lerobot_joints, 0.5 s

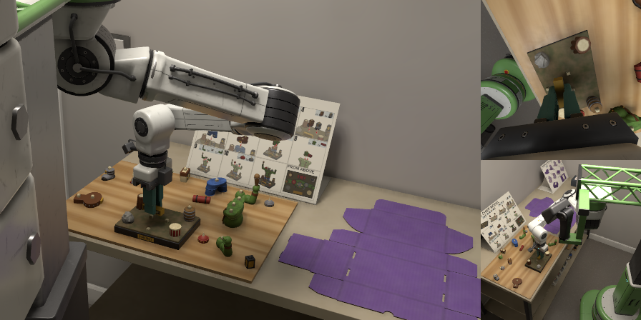R joints 81 75 -120 122 -121 74 -11, 597 -87 924, 1 0 -100, 88 -48 1, 16. Torso joints 572. Base. Camera -626 -253 1651, 90 -3 -43, 0 -100 7
{"j1.pos": 80.9, "j2.pos": 74.7, "j3.pos": -120.4, "j4.pos": 122.0, "j5.pos": -120.7, "j6.pos": 74.0, "j7.pos": -11.4, "grip.pos": 17, "t1.pos": 572.0, "forward.pos": 0.0, "left.pos": 0.0, "turn_left.pos": 0.0}

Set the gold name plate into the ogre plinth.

{"j1.pos": 81.7, "j2.pos": 75.0, "j3.pos": -125.8, "j4.pos": 125.0, "j5.pos": -124.7, "j6.pos": 71.7, "j7.pos": -15.2, "grip.pos": 13, "t1.pos": 572.0, "forward.pos": 0.1, "left.pos": -0.2, "turn_left.pos": 0.0}
